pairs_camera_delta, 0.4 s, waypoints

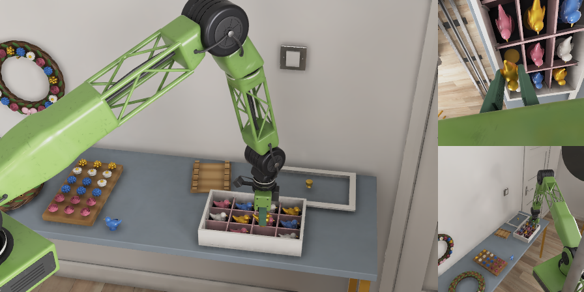R 133 228 1883, 2 83 56, 13 -55 82, 26. Base. Camera 1339, -2 -83 -56

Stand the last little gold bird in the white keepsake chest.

position x=+6 y=+5 z=+3 rotation rx=+0.4 ry=+2.3 rz=+1.3 grip=-6 | base forward=+0 left=+0 turn_left=+0.0
